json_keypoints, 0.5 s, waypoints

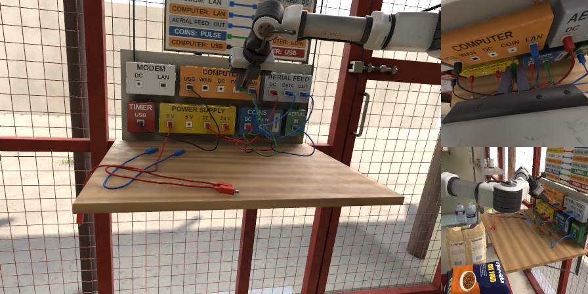R 786 -287 196, 61 -41 -68, -57 -82 -1, 11. Base. Camera 254 361 231, 65 -71 -26, -72 -69 7
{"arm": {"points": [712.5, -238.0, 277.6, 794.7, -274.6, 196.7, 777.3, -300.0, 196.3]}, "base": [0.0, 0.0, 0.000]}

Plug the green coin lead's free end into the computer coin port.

{"arm": {"points": [716.7, -240.9, 271.2, 796.0, -281.9, 190.4, 784.8, -298.5, 190.2]}, "base": [-0.1, 0.0, 0.000]}
